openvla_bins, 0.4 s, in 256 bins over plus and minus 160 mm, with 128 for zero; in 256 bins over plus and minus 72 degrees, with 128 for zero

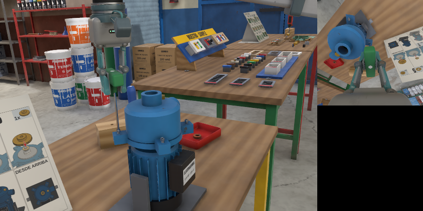R -91 -41 606, 2 95 32, -91 15 -39, 20. Base. Camera 451, -5 -95 -31

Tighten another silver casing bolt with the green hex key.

127 128 128 132 213 156 31 128 128 128
